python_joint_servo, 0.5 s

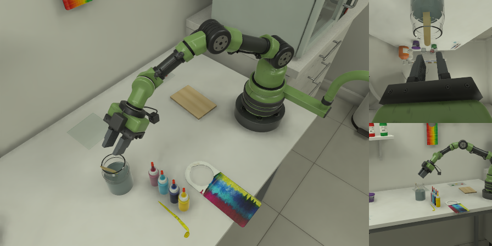R joints 21 57 62 31 26 -66, 515 -151 191, 70 -1 -72, -10 99 -11, 26. Camera 704 260 775, -48 -43 -76, -67 75 0
arm.servo_j([0.365, 0.998, 1.084, 0.544, 0.461, -1.150])
arm.gripper.move(0.026)

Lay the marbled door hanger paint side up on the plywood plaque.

arm.servo_j([0.304, 0.869, 1.362, 0.528, 0.297, -1.614])
arm.gripper.move(0.029)
